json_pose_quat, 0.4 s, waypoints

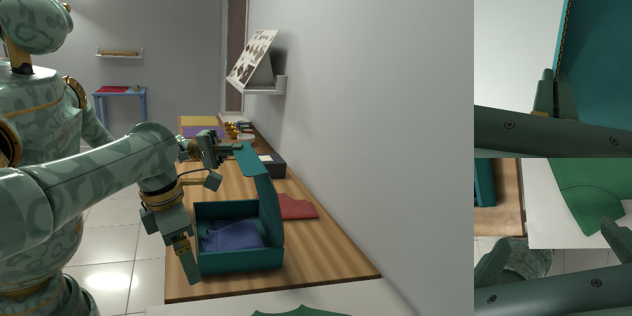R 427 -282 200, 25 5 -97, 21 -98 0, 110. L 587 74 265, 80 -56 19, 24 2 -97, 3. Base. Camera 424 -746 572, 18 91 -37, 98 -17 4
{"right": {"position": [0.427, -0.282, 0.200], "rotation": [0.013, -0.986, -0.103, -0.127], "gripper": 0.110}, "left": {"position": [0.587, 0.074, 0.265], "rotation": [0.407, -0.251, 0.585, -0.655], "gripper": 0.003}, "base": [0.000, 0.000, 0.000]}

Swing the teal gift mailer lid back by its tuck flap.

{"left": {"position": [0.579, 0.073, 0.271], "rotation": [0.366, -0.296, 0.613, -0.635], "gripper": 0.004}}
